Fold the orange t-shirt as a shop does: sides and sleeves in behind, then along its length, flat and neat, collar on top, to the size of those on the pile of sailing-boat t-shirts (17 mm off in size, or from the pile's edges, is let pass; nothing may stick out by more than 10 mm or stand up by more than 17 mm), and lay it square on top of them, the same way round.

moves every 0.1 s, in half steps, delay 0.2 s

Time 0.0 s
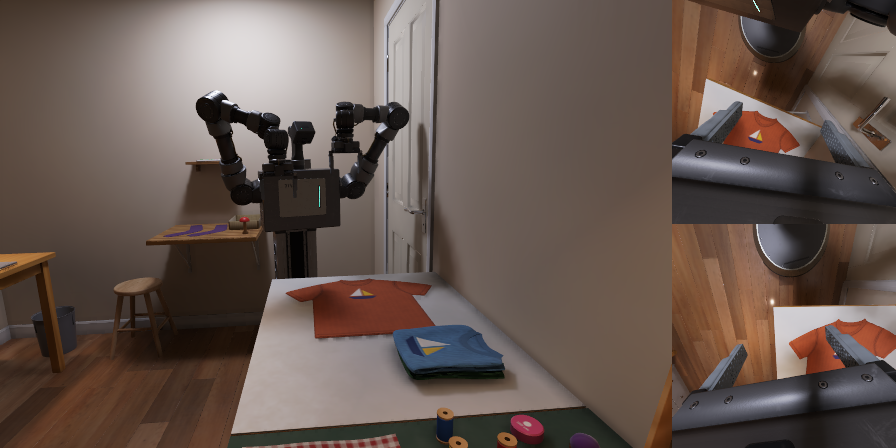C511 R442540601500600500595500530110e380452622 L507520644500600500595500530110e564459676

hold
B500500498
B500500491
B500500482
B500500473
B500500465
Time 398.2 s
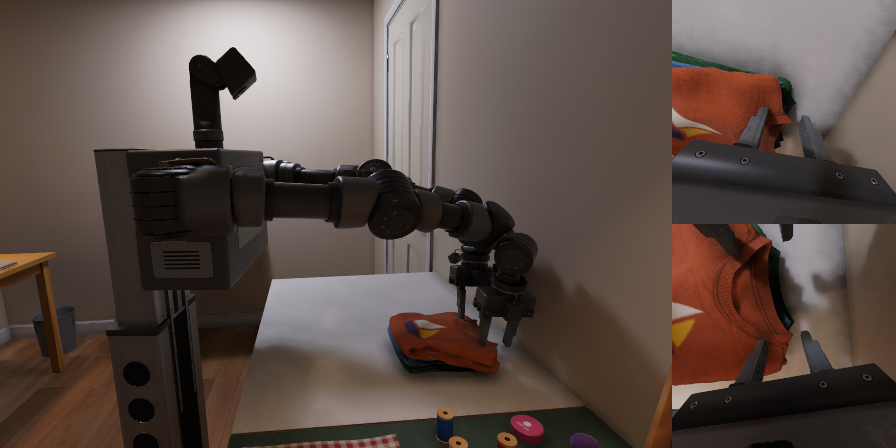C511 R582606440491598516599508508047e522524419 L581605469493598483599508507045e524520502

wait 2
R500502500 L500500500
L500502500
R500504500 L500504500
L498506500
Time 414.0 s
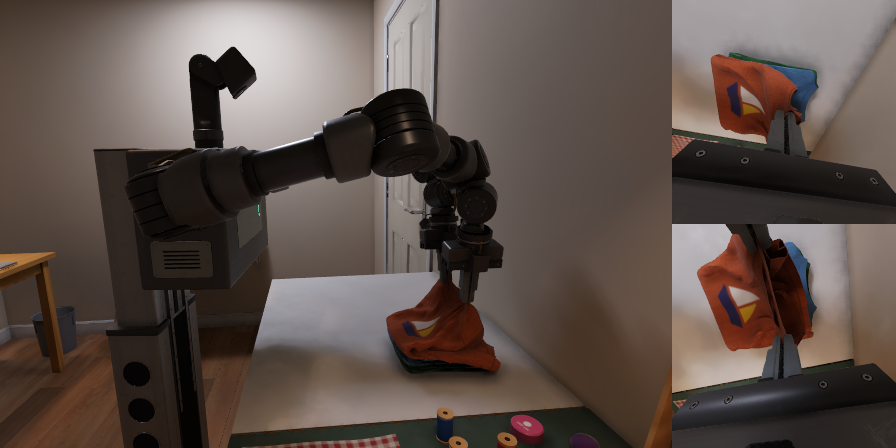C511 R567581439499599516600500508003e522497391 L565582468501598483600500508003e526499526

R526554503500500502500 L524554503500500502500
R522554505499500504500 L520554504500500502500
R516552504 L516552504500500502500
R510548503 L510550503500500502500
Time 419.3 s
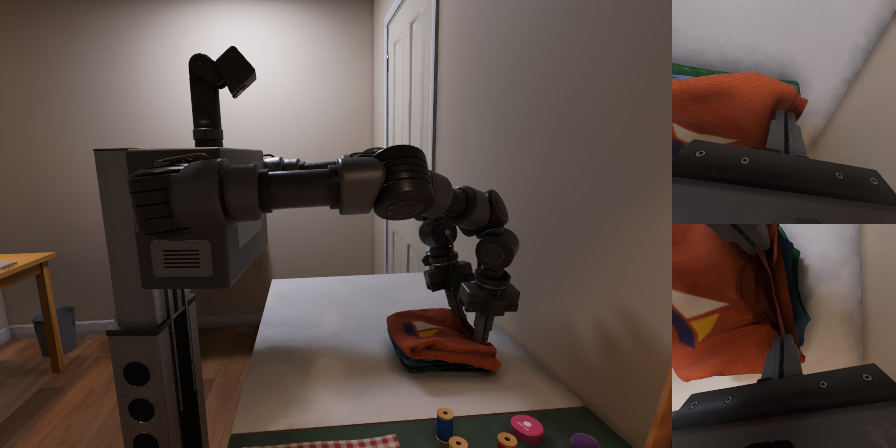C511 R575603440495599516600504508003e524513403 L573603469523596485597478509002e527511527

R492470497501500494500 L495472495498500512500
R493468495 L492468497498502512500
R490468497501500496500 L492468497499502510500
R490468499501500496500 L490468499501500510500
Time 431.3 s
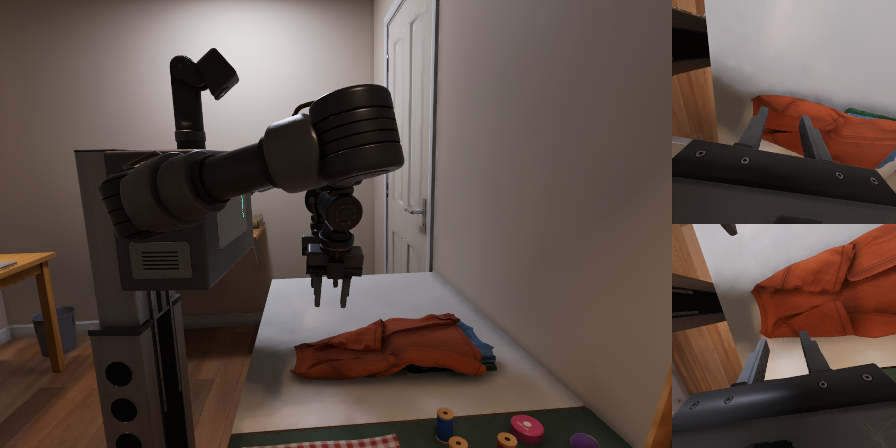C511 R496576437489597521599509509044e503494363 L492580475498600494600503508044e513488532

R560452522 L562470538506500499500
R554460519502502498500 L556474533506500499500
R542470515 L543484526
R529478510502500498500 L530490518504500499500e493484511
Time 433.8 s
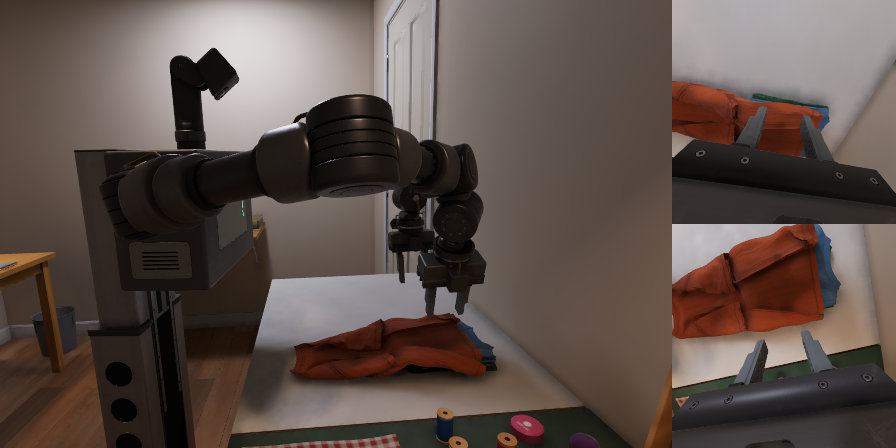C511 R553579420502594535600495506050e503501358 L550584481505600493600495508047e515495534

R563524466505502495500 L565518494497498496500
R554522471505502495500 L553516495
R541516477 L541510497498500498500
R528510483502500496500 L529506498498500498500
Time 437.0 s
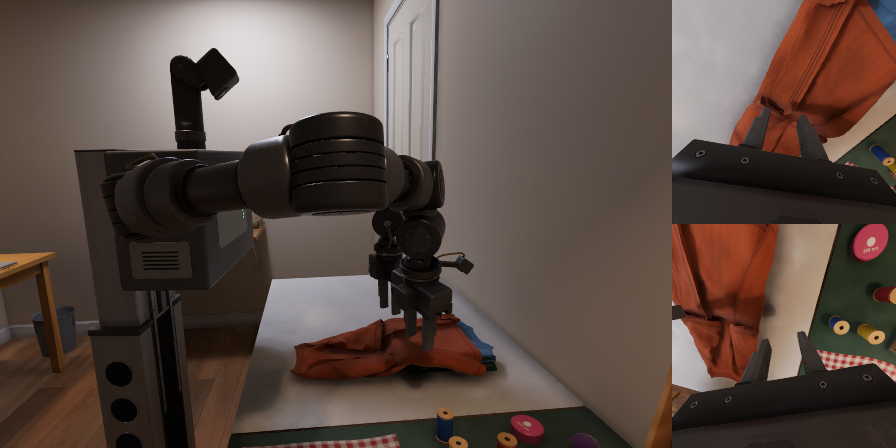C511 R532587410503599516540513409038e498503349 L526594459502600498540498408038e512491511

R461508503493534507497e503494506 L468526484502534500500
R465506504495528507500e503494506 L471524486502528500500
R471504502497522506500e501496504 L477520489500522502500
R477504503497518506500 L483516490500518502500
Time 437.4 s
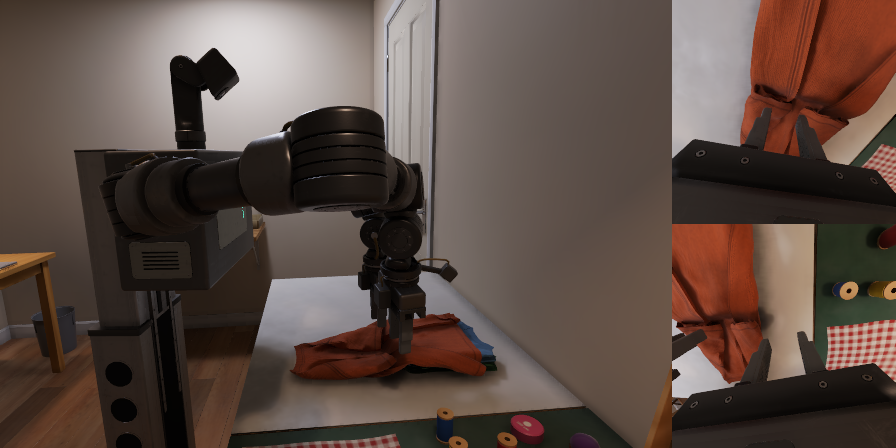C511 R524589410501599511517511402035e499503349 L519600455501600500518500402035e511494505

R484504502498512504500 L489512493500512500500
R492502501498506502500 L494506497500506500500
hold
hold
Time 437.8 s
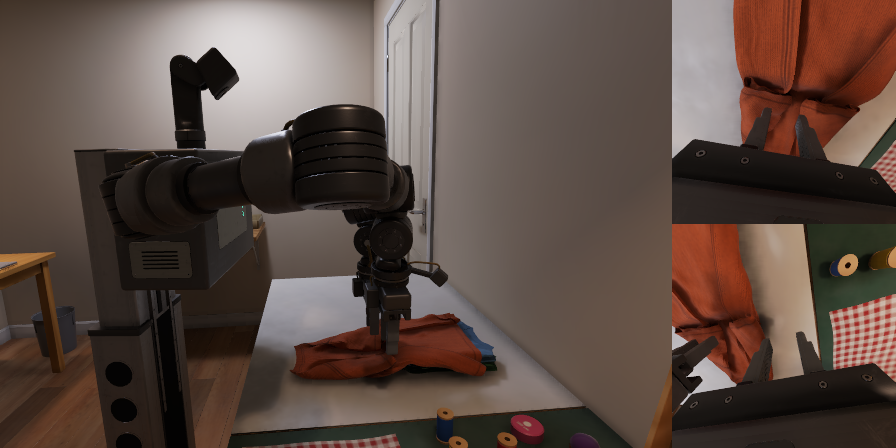C511 R520589411500600510507510401035e499503350 L517603454500600500508500400035e511495503

L500502500502500500497
L500506498504500499500e501514492
L500512498508500499500e502526486
L501516496508500501497e500528482
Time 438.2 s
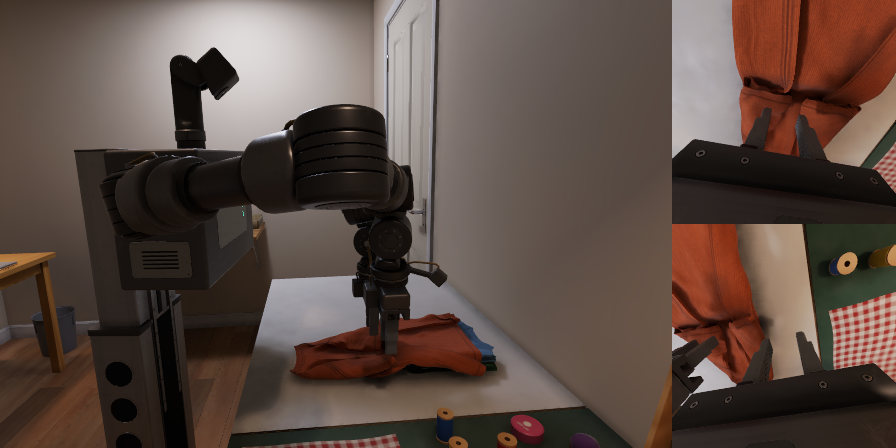C511 R520589411500600509507509401035e499503350 L517603454500600501508501400033e511496502

L500518498510500501500e497524475
L500520498510500499500e497526475
L500520500510500499500e497530475
L500522500510500501500e497530477
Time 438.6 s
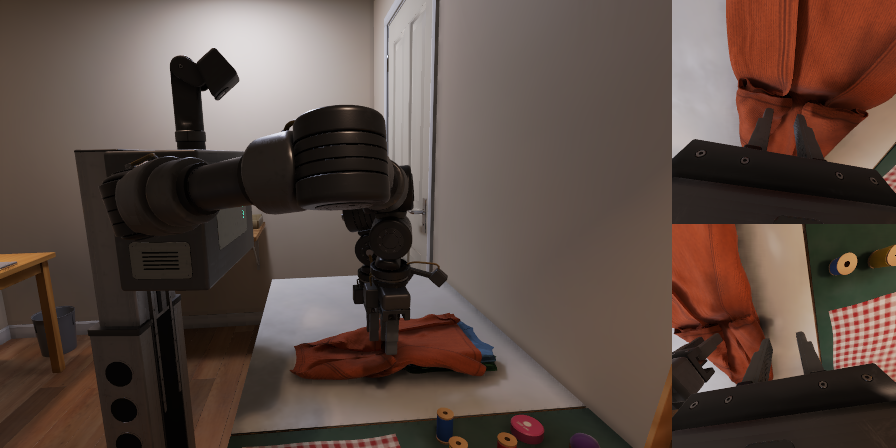C511 R520589411500600509507509401035e499503350 L517607453500600508508508401030e511502498

L500524500508500501500e500532486
L500526500e500534488
L500522502502500498500e502528498
L500518502e499524494
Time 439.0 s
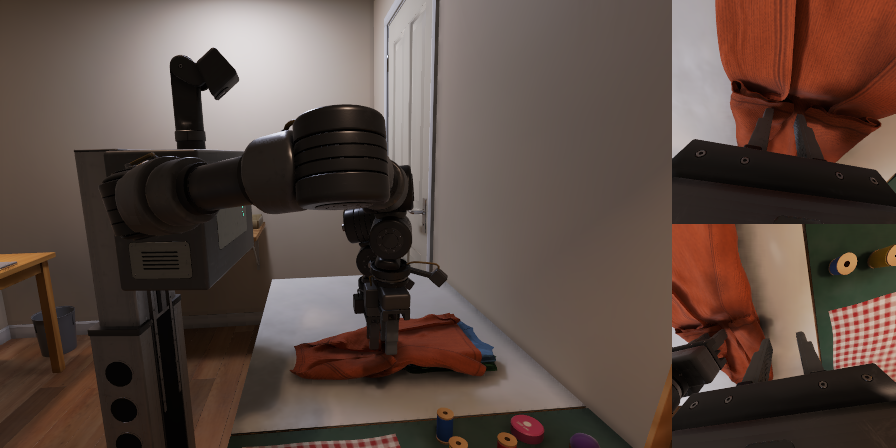C511 R520589411500600509507509401035e499503350 L517612453499599513508513401030e511508495

L500510500502500500500e502514500
L500502500500500500497
L498500500500500500500
hold
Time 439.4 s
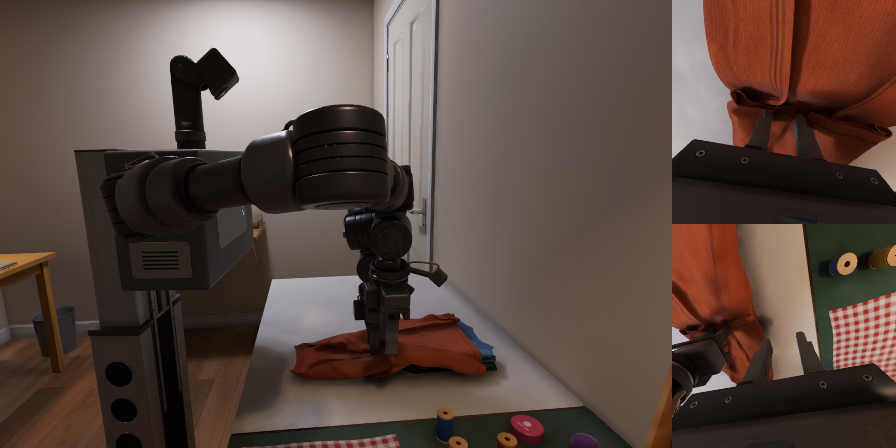C511 R520589411500600509507509401035e499503350 L517614453499599514508514401030e511512494

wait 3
L500502500
L500504500500500500494
L500502502
L499500504500500500492
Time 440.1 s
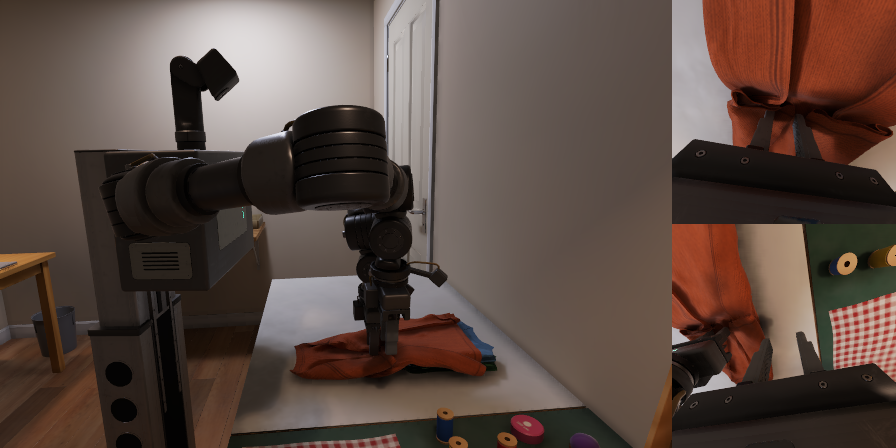C511 R520589411500600509507509401035e499503350 L517614453499599514508514401027e511512494

L499498506
L499500508500500500497
L501500508
L501500506
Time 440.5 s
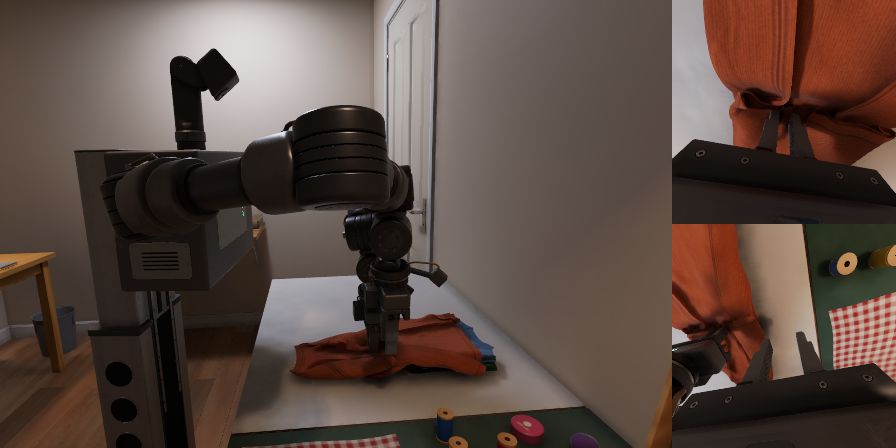C511 R520589411500600509507509401035e499503350 L517615454499599514508514401012e511512495

hold
hold
hold
L498500502500500500503
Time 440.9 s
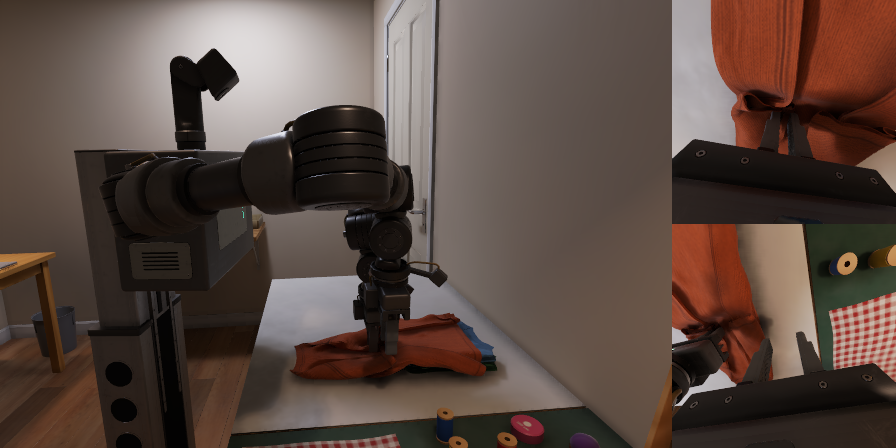C511 R520589411500600509507509401035e499503350 L517615455499599514508514401012e511512496

L498500504500500502494
L497500506
L499500506
hold
hold
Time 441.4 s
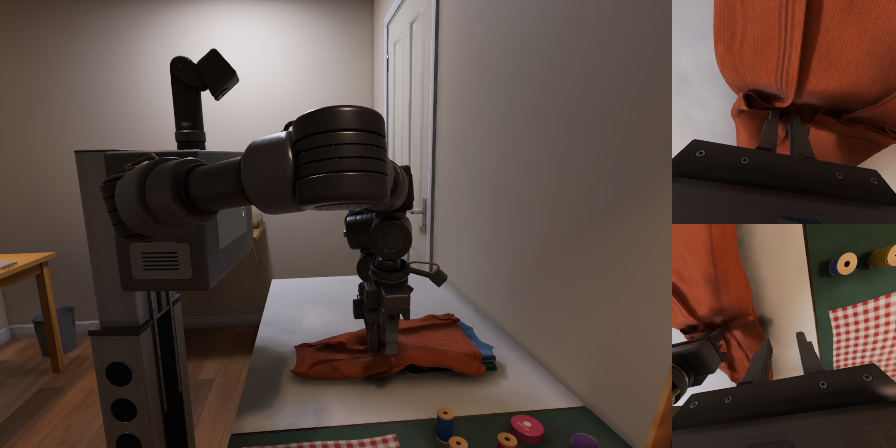C511 R520589411500600509507509401035e499503350 L516615456498599514508514401003e512512497

L500500500500500500495
hold
hold
hold
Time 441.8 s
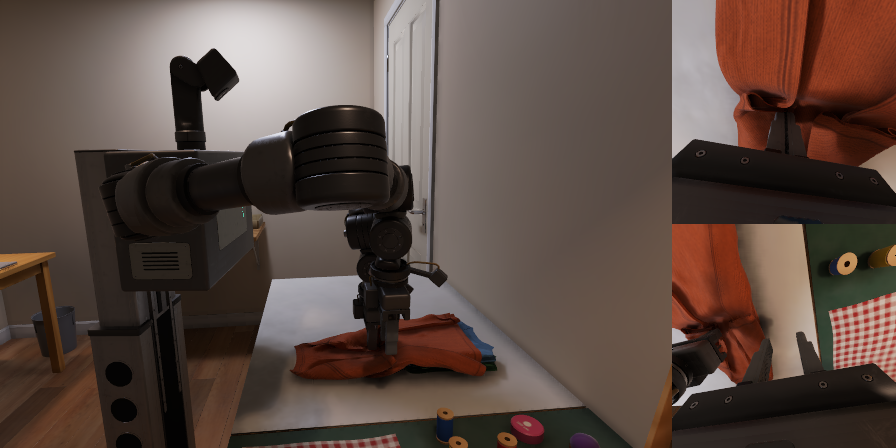C511 R520589411500600509507509401035e499503350 L516615456498599514508514401002e512512497

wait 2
L498494500498500500500
L496486501496500498500
L496480503496500498500
L495476505496500499500
L496474503494500499500
L496474503494500499500
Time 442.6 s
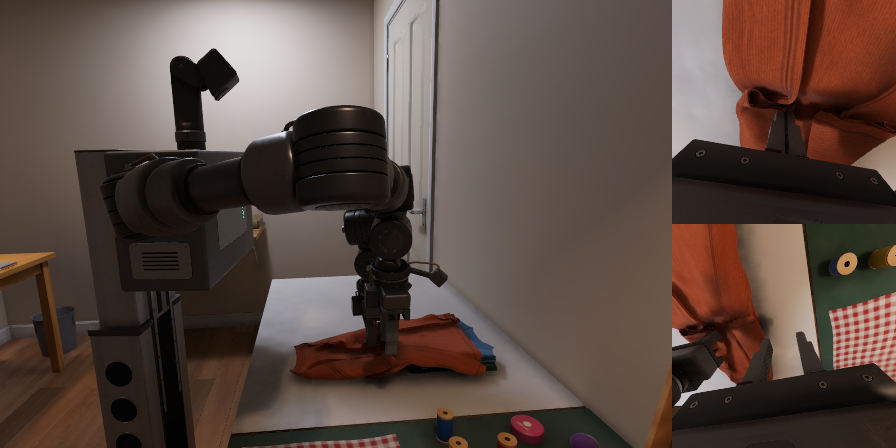C511 R520589411500600509508509401035e499503350 L516612456500599512508512401002e513509500

L496478503496500499500
L496482501496500501500
L498490502
hold
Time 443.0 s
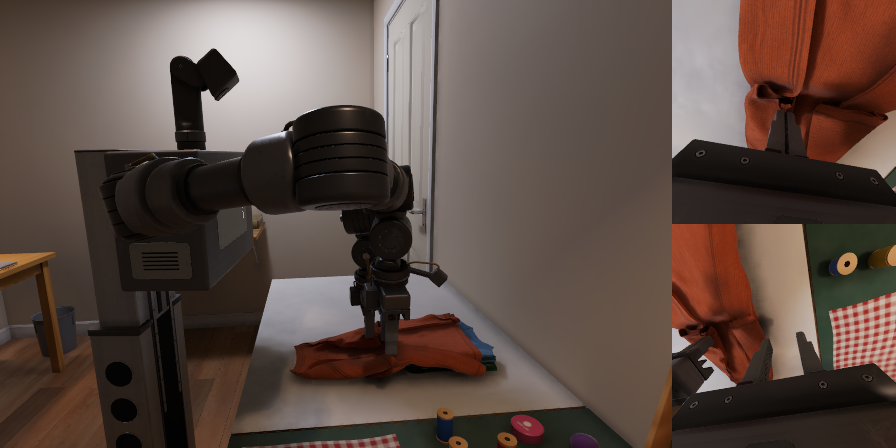C511 R520589411500600509507509401035e499503350 L515607457500600509508509401002e513506504

hold
hold
R500500502 L496492501498504498500
R499500504 L491484505498506498500
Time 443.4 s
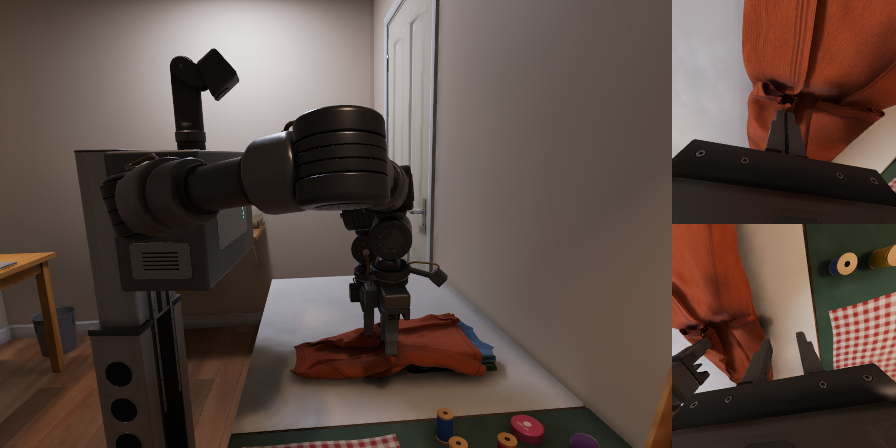C511 R520589411500600509507509401035e499503350 L515606457499600508508508401002e513505504

R499500508 L485472510496508499500
R497502510502500500497 L480464516494512501500
R496502514 L475458519492516501500
R497502520 L473458521492518501500
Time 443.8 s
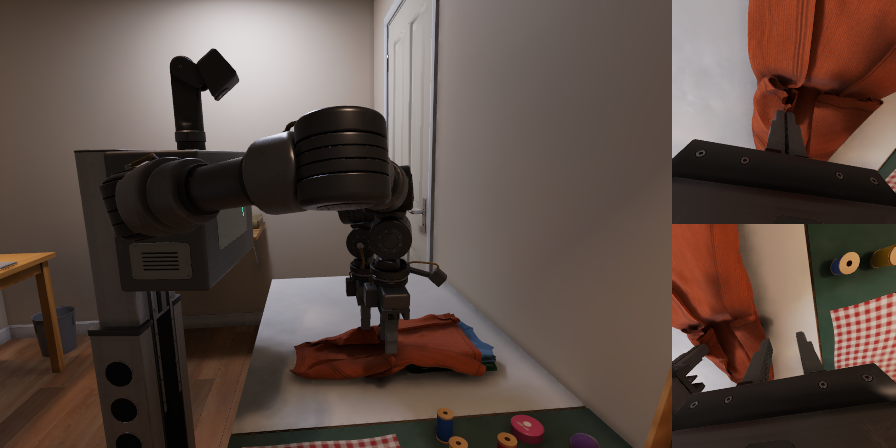C511 R520590412499600510507510401035e500503351 L512601459501600505502505400002e514501509

R497504524 L473462523492518501500e499462542
R496506528 L477466525490516501500
R496506530 L477474525490518499500
R496508532 L477482525490518499500
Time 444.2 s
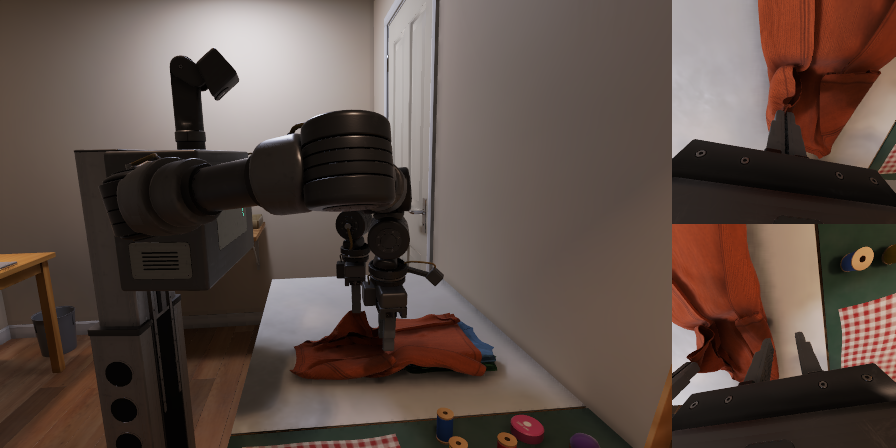C511 R520590416499599510507510401032e502504354 L507593464501600499489499401002e514494518

R498510534498500500500 L478486528492518499500
R497512536496500499500 L478486529492518497500
R497516542494500499500 L478486531490518497500
R494522548494500499500e523492561 L480488532490518497500
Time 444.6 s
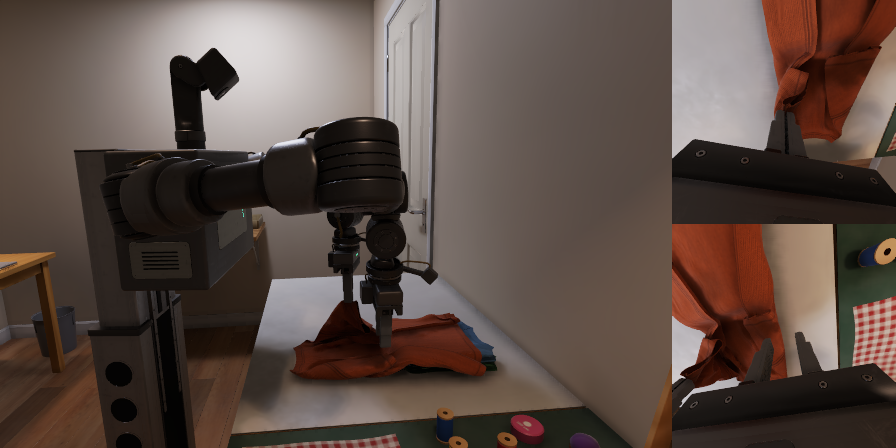C511 R519593423499600509507509401032e505505361 L502589469502600492476493403002e514491527

R493528554494500499500e523488575 L482490534490516499500
R493530556492500499500 L482492534492516499500
R493530554494500499500 L482494532492516499500
R494530550494500499500 L485496526492514497500
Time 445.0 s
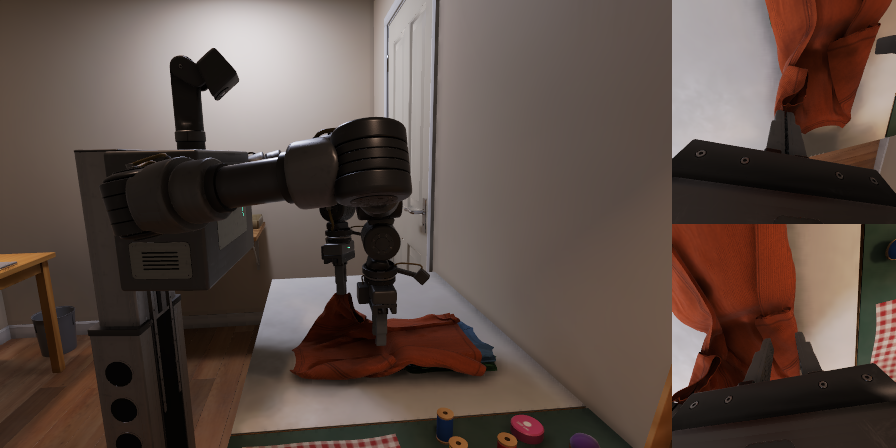C511 R518598434500600504508504400032e510505376 L498587476502599485465487407002e513491538

R497524538496500499500 L489498521494510499500
R496518528 L494500515496508499500
R498508514498500500500 L497500508
L498500502
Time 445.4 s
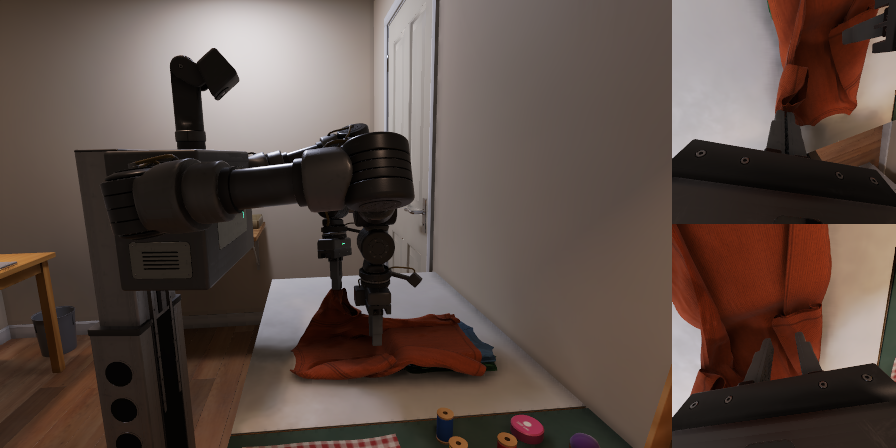C511 R517603442500600501508501400032e513508387 L496587481502598480457483411002e512492547

hold
hold
hold
hold
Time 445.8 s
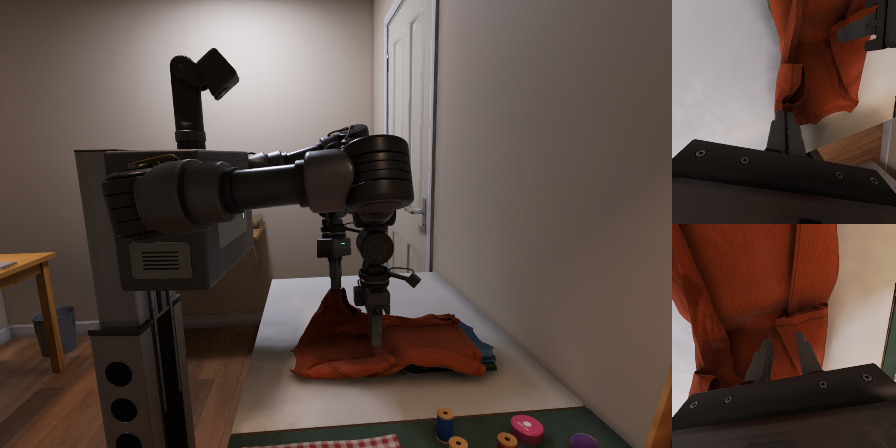C511 R517603443500600500508500400032e513509388 L496587481502598480457483411002e512492547

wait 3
R500504500500500500497
R500510502498500500500
R500516502496500499500
R500520502496500499500
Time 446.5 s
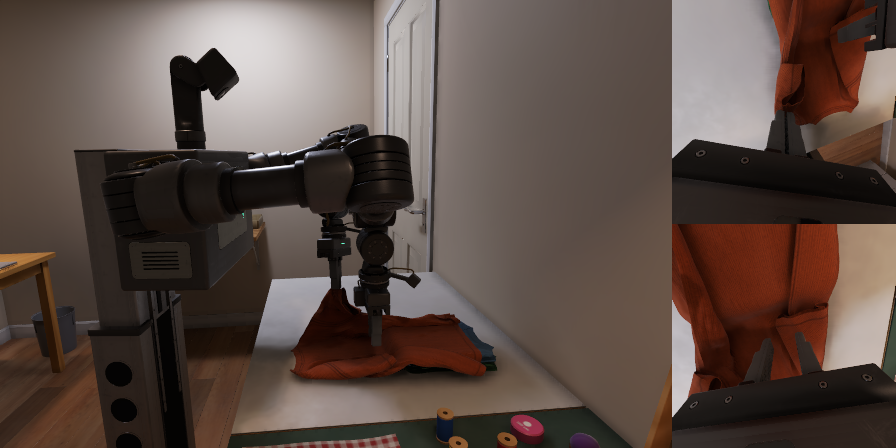C511 R517604443500600500507500400029e513509388 L496587481502598480457483411002e512492547

R500522502496500499500
R500522500494500499500
R498522500494500499500
R498522502496500499500
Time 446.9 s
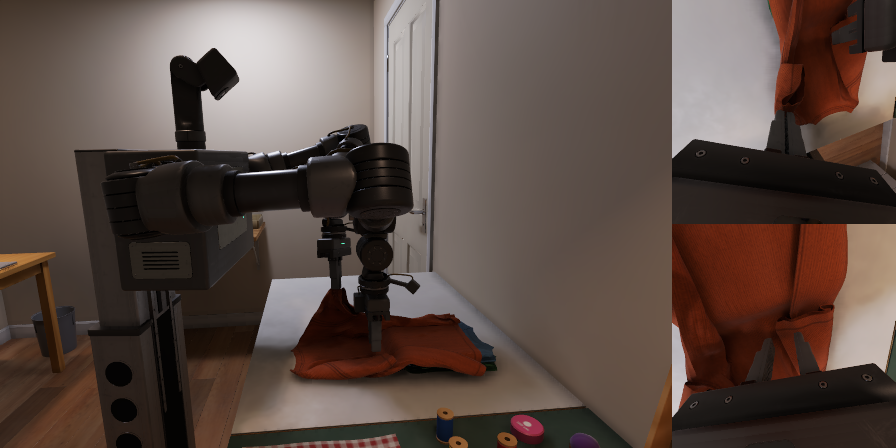C511 R517609443500600496507496400029e514512392 L496587481502598480457483411002e512492547

R500522502496500499500
R500520500
R500518500
R500512500
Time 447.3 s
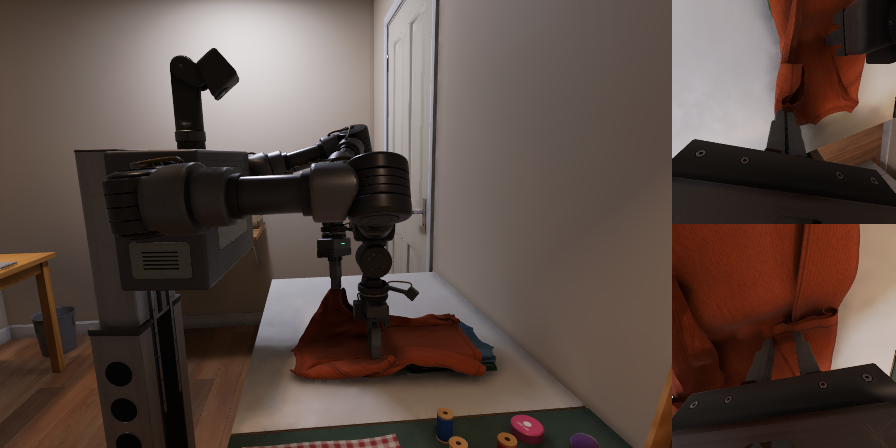C511 R517613444500600493508493401029e514515395 L496587481502598480457483411002e512492547

R500506500
hold
hold
hold
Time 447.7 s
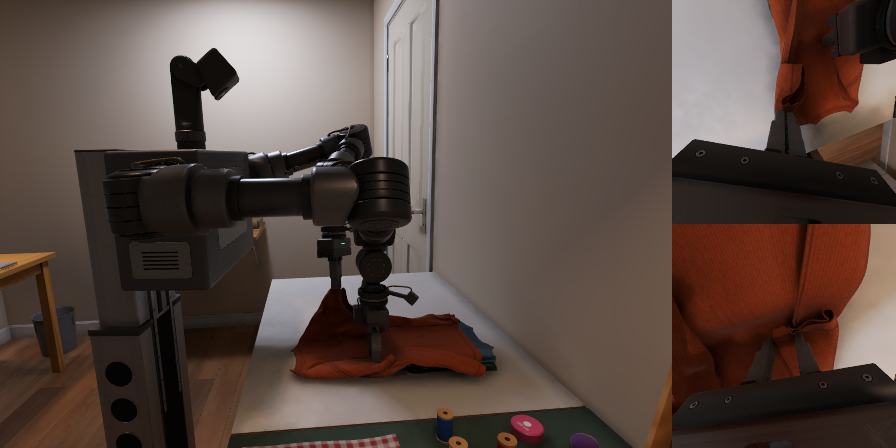C511 R517615444500600493508493401029e514517395 L496587481502598480457483411002e512492547

R501500496498500500491
R501500494
R501500494
R501500494500500500490
R499500494500500500490
R499500494500500500495
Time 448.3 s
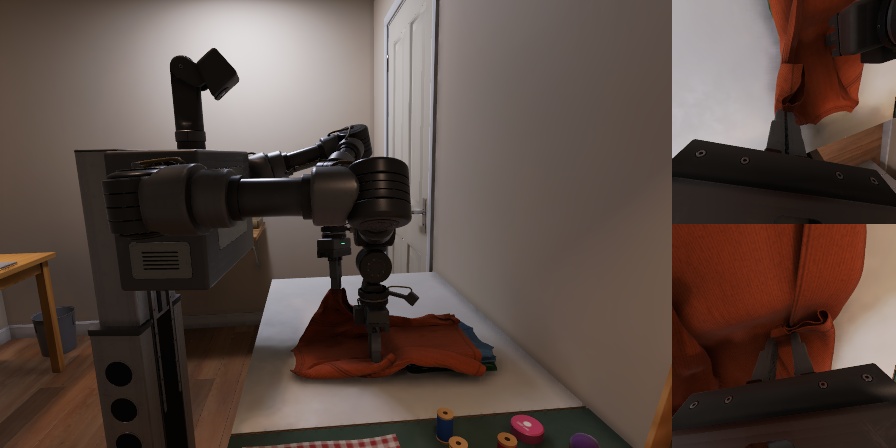C511 R517615442501600492508492401016e514517395 L496587481502598480457483411002e512492547

R501500496500500500504
hold
hold
hold
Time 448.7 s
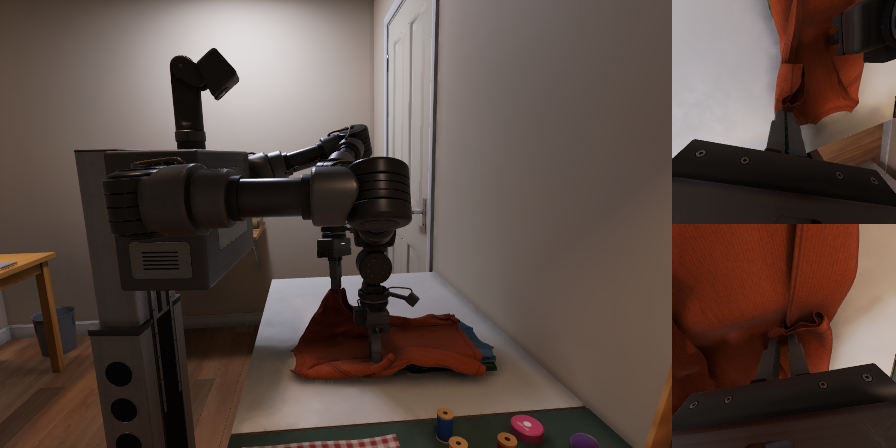C511 R517615441501600492508492401013e514517394 L496587481502598480457483411002e512492547

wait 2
R499500504500500500508
R499500508500498498516
R498500512
R499500510498500500500
R499502506
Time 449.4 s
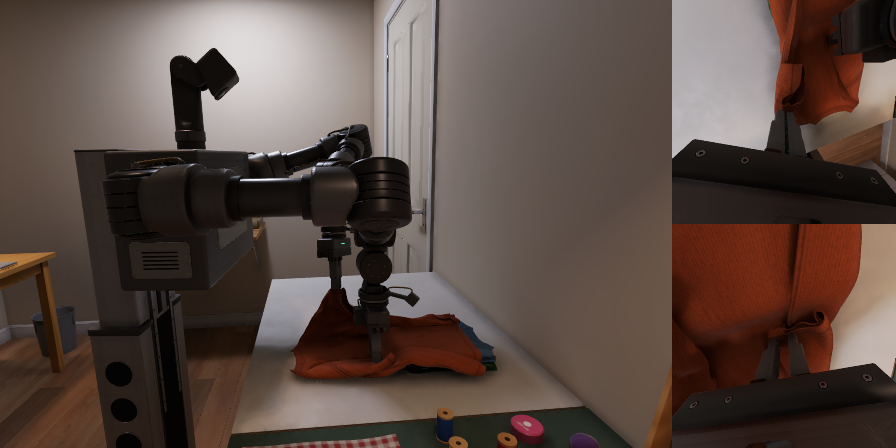C511 R517615442501600492508492401027e514517395 L496587481502598480457483411002e512492547

R500504502498500500500
R498504500498500500500
R498502500498500500492
R500500498500500500500
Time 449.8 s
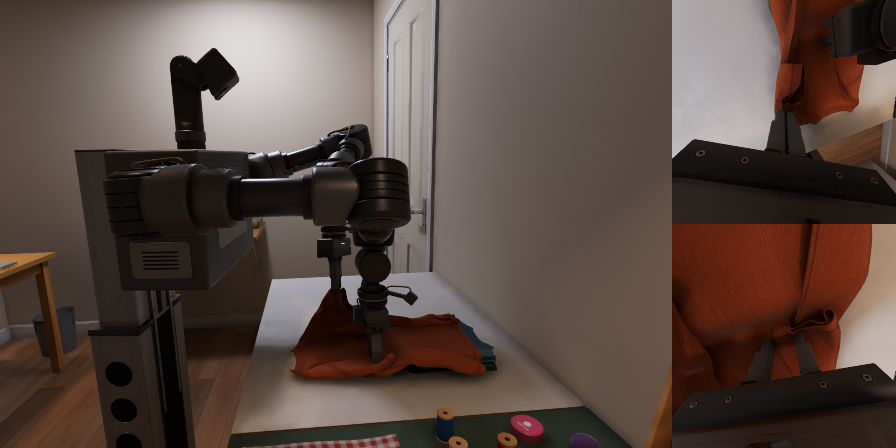C511 R517616444501600491508491401029e514517397 L496587481502598480457483411002e512492547

R501500496500500500490
R501500494
R501500492500500500494
hold
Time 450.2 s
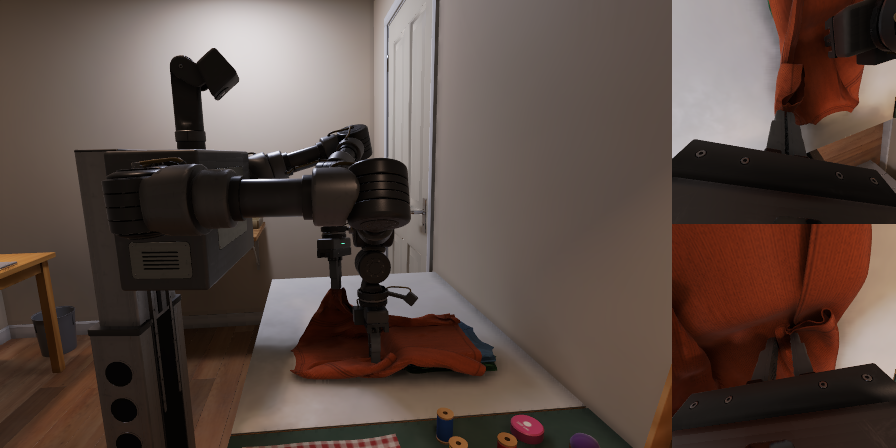C511 R517616443501600491508491401019e514517397 L496587481502598480457483411002e512492547

R499500496
R499500496
hold
hold
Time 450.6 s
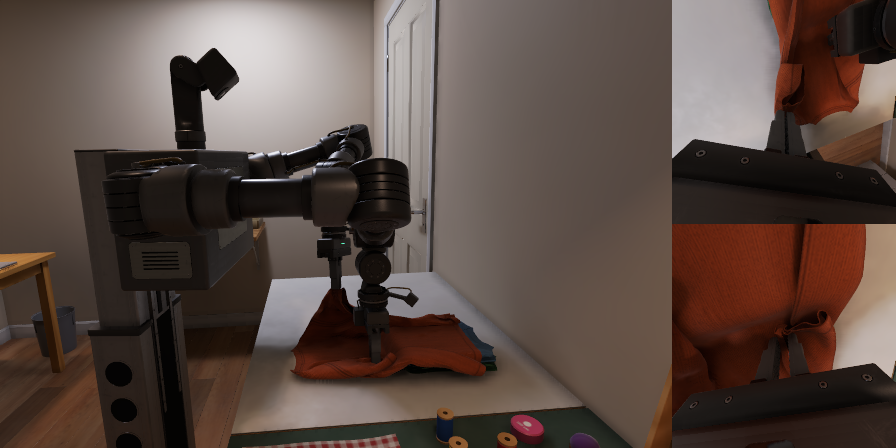C511 R517616442501600491508491401013e514517396 L496587481502598480457483411002e512492547

R500500500500500500503
R500500500500500500503
hold
R500498500500500500497
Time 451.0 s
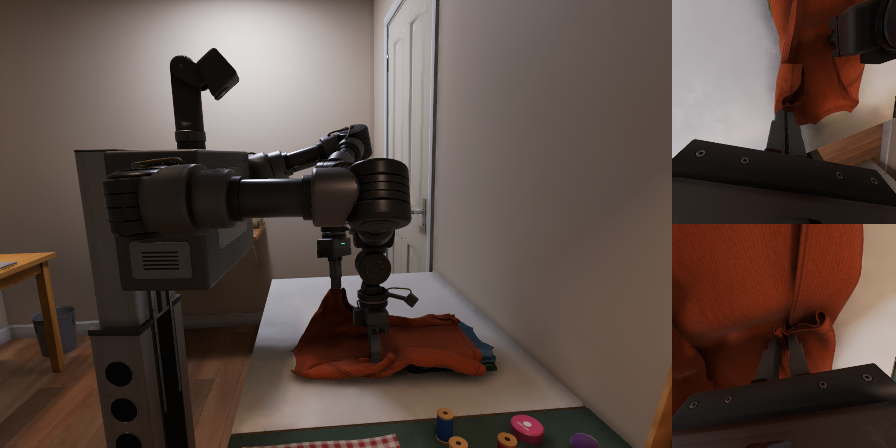C511 R517616442501600491508491401016e514517396 L496587481502598480457483411002e512492547

hold
hold
hold
R500500498500500500497
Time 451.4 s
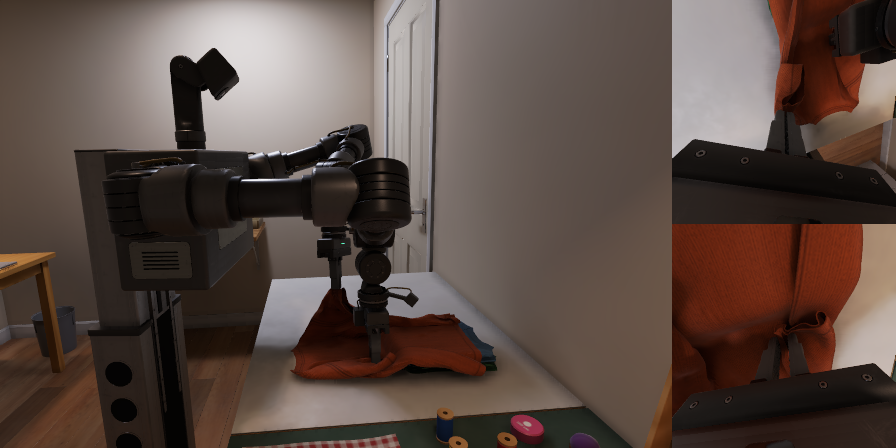C511 R517616442501600491508491401013e514517396 L496587481502598480457483411002e512492547

R501502496502500500493
R501502494
R501500494500500500504e501494496
Re499490506
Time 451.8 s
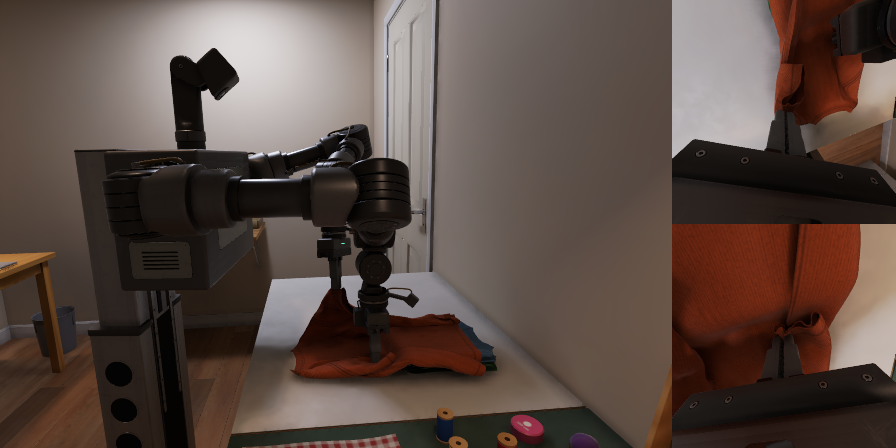C511 R517616441501600492508491401003e514517394 L496587481502598480457483411002e512492547

hold
hold
R498500500500500500495
hold
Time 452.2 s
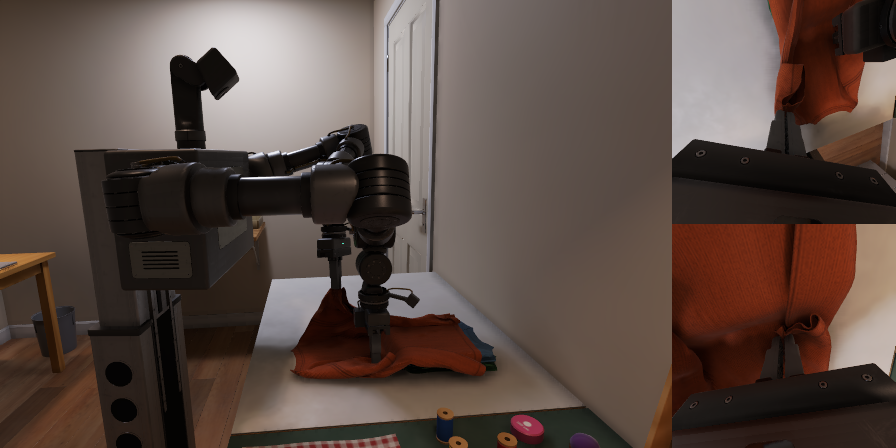C511 R517616441501600491508491401005e514516395 L496587481502598480457483411002e512492547

R500500500
hold
hold
hold
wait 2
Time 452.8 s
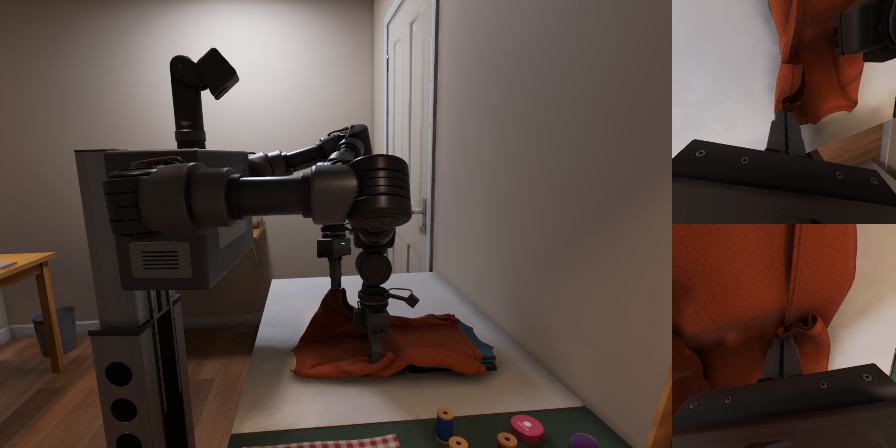C511 R517616441501600491508491401003e514516395 L496587481502598480457483411002e512492547

R500492500502500500500
R498484500
R496474498504498502500
R495466495504496502500
R493458491506496501500
R491454489508494501500
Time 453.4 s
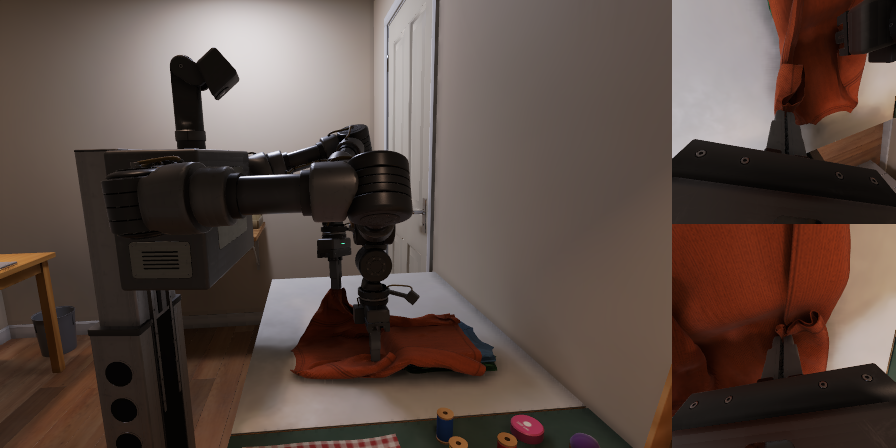C511 R517612440500600493509493401003e514513392 L496587481502598480457483411002e512492547

R486450484508490503500
R482448482507486505500
R479450475507486505500
R477452471508486503500
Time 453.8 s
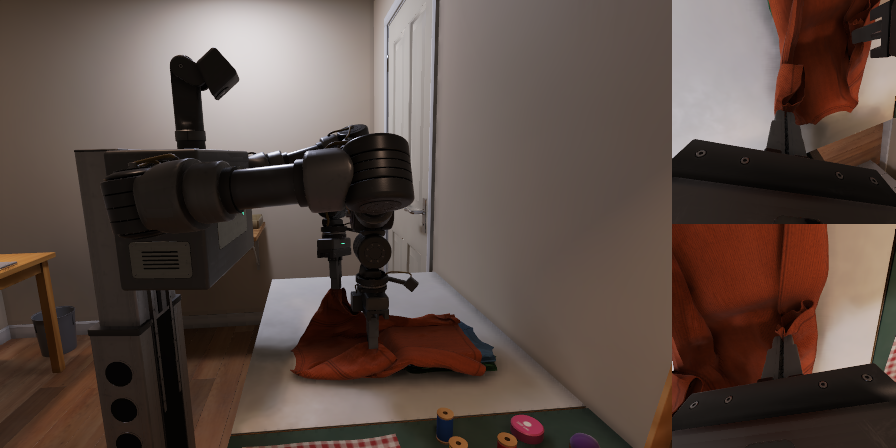C511 R514602438500600498515498401003e512506383 L496587481502598480457483411002e512492547

R476460469508484503500
R476470469508484503500
R480478469508484503500
R484484470510484501500
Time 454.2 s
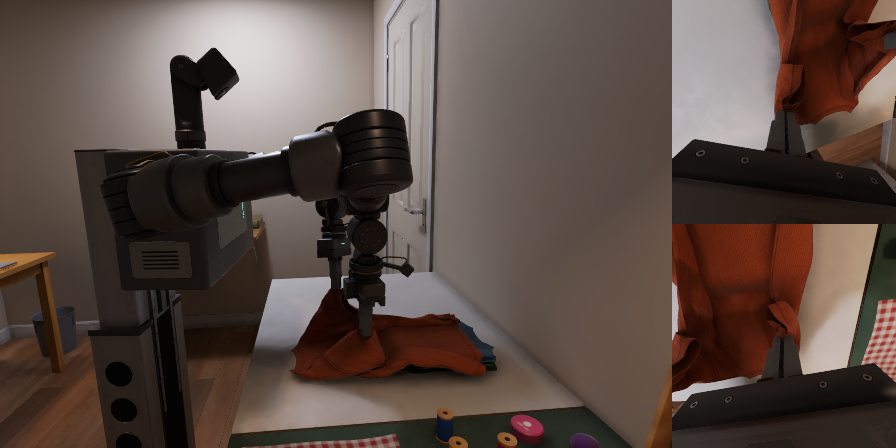C511 R510593432497600504525504403003e508500372 L496587481502598480457483411002e512492547

R484488470510482501500
R484488468510482501500
R484490468508482499500
R484490468508482499500
